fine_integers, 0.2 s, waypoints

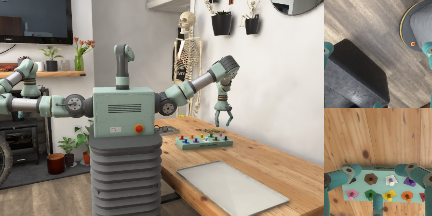R 233 -630 182, 0 0 -100, 44 90 0, 60, tips 0 -38 146, 33 19 146, -33 19 146. L 277 458 287, 0 0 -100, 0 -100 0, 142, tips 0 82 147, 71 -41 147, -71 -41 147. Base. Camera -1198 114 609, 95 -24 -21, -24 -97 2
23310,-63022,18232,-7153,-30580,10,5953,0,-3783,14648,3274,1895,14618,-3268,1867,14636,27659,45787,28711,-31403,1,29,14210,0,8198,14658,7108,-4104,14653,-7107,-4103,14655,0,0,0

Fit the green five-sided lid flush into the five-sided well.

done
